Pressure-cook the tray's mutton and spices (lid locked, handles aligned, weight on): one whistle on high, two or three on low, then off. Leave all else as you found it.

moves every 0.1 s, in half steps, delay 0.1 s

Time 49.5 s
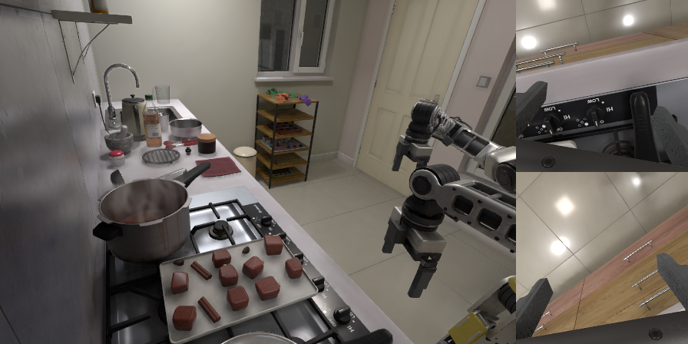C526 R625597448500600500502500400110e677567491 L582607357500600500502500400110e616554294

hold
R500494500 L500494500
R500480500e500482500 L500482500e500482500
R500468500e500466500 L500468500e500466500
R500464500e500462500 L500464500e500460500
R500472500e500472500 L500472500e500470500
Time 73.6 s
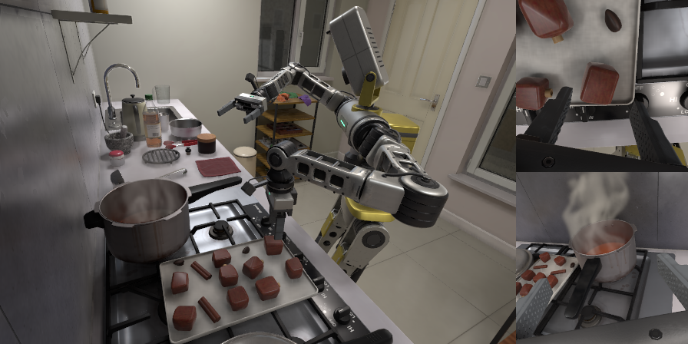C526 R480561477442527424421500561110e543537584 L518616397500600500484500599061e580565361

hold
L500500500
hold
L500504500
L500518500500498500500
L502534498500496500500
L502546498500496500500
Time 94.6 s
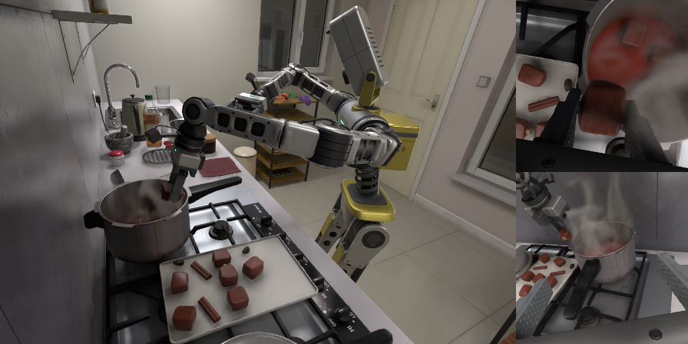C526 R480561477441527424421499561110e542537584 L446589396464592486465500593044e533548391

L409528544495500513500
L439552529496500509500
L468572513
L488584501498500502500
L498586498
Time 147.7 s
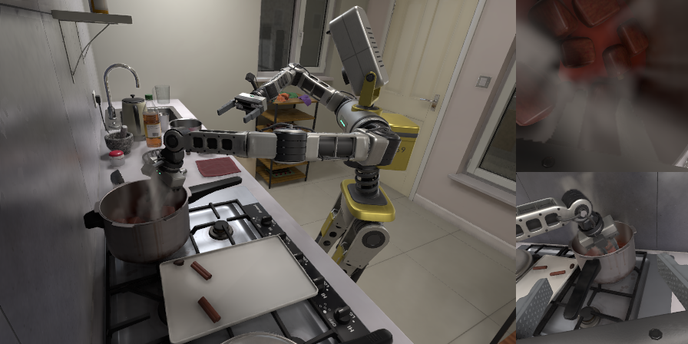C526 R480561477441527424421499561110e542537584 L429609416460591492424471558032e522557408

L513400485498508498500
L537418453497520497500
L559452424494534493500
L572480405494540491500
L576496404494542489500
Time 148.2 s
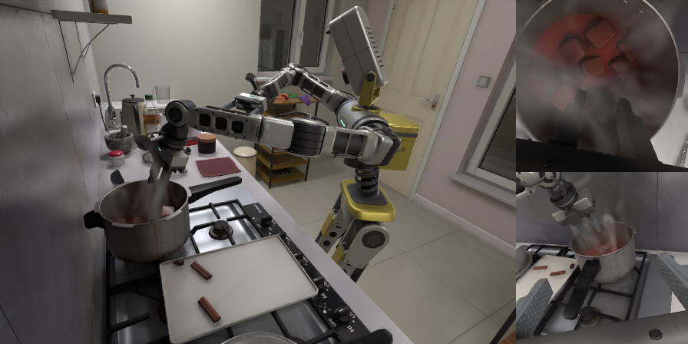C526 R480561477441527424421499561110e542537584 L441592401463593498438477575032e532549393

L578502404492544490500
L578504406492546490505
L575512408491552488500
L568524416491558488500
L558536428489562486500
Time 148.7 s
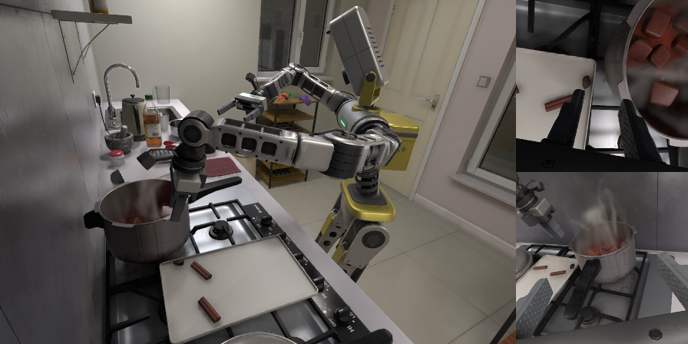C526 R480561477441527424421499561110e542537584 L460595375473596505478489597037e546552377

L550542438489564486500
L548544445489566486500
L546546445489566486500
L544546446487566486500e500508498
L544546448487564486500
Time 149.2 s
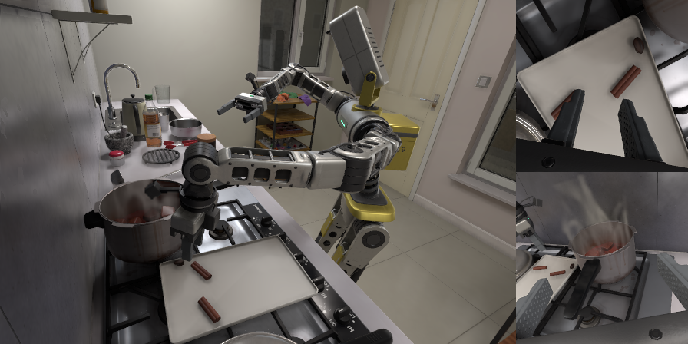C526 R480561477441527424421499561110e542537584 L473607359490599506537499593037e548556374

L541540450489560486500
L537538453491552488500
L526528468494538491500
L516516480495524495500
L506506491498512498500
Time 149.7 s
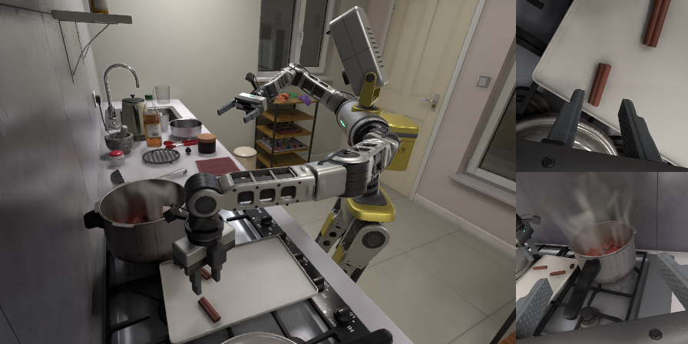C526 R480561477441527424421499561110e543537584 L481615348500600500572500570037e549559374

hold
hold
hold
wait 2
L500520500
L502542498
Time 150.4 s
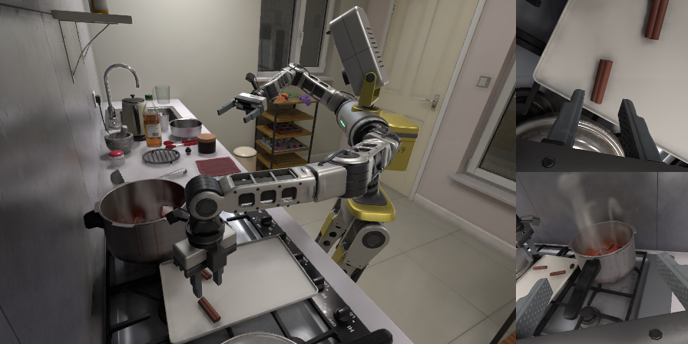C526 R480561477441527424421499561110e543537584 L481617348500600500573500568037e549560374

L503554497
L502556500
L500552500
L500542500498502500497
L500524500498502500496
